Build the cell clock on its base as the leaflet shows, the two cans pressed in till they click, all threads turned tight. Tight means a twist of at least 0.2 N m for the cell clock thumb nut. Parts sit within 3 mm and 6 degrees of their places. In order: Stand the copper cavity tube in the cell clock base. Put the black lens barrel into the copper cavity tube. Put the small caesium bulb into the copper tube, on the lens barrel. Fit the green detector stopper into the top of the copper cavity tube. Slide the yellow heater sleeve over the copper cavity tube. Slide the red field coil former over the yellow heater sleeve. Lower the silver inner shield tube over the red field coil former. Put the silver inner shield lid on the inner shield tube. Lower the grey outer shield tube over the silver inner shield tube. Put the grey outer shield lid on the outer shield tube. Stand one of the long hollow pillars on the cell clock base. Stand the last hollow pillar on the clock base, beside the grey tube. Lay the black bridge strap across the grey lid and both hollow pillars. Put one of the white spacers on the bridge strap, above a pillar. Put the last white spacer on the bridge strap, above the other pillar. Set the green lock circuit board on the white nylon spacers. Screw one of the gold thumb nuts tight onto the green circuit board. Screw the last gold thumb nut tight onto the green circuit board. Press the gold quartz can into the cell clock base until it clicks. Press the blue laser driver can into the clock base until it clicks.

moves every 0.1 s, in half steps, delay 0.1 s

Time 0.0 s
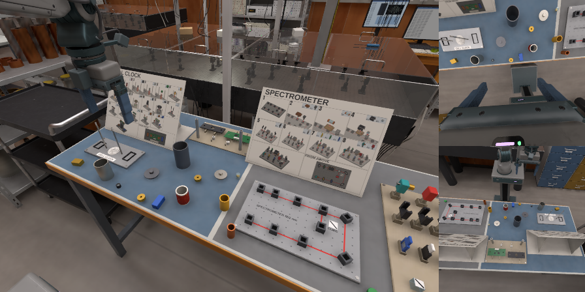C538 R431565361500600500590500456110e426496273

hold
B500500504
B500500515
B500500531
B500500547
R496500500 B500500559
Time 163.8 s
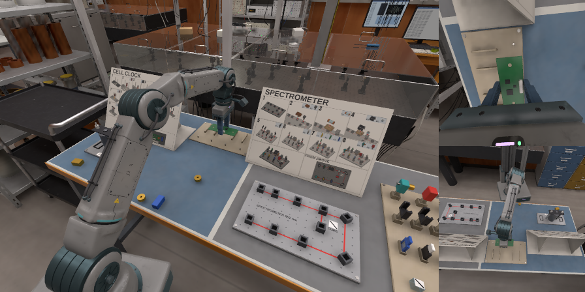C538 R498627437500600500456500410049e450559363

R411444455e450434434
R407446458e453444436
R401452466e453452440
R395460474
R392468480
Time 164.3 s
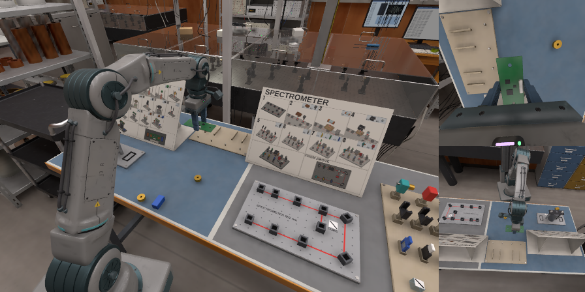C538 R475614426500600501456501410049e436543347

R390478485
R388486493
R386492497
R385494499
R385494500
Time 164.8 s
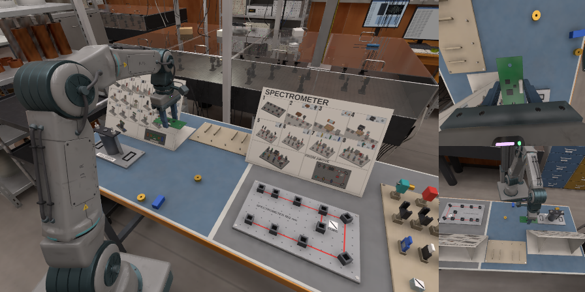C538 R447609422500600501456500410049e426536337

R386496501
R386496501
R387494499
R385494500
R385496500
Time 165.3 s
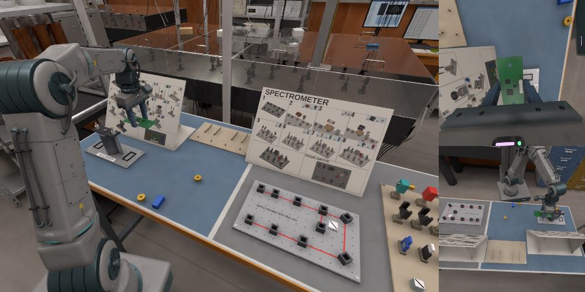C538 R414607422500600501456500410049e416535334

R389500500
R395502501
R418508501
R445514500
R473510500500500500500
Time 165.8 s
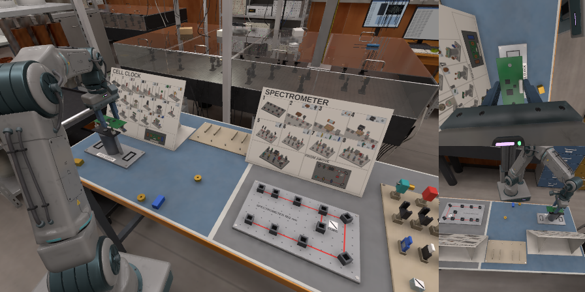C538 R390608422500600500456500410049e410537336

hold
hold
hold
hold
hold
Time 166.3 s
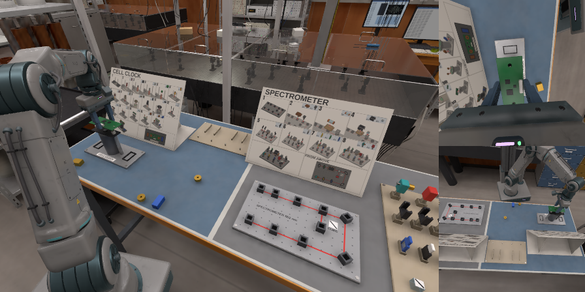C538 R387609422500600500456500410049e409537337

R491502505
R482504509
R477510511
R480512510
R488516506
R495518502
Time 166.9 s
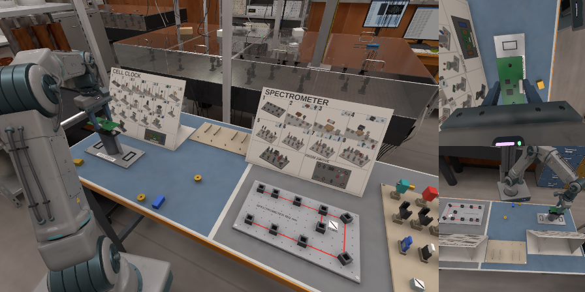C538 R383611424500600500456500410049e407539340

R500520500
R502520501
R502514501
R501506498
hold
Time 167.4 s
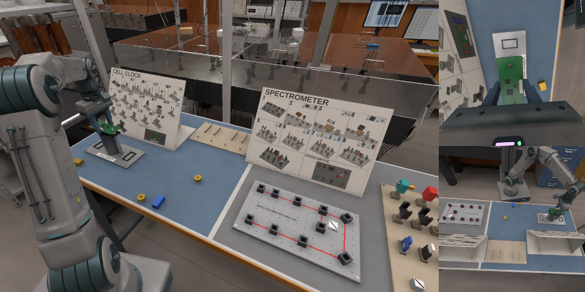C538 R383616424500600500456500410049e407540340

hold
hold
R500502500498502499510
R500502500498502499508
R500500500500500500500
hold
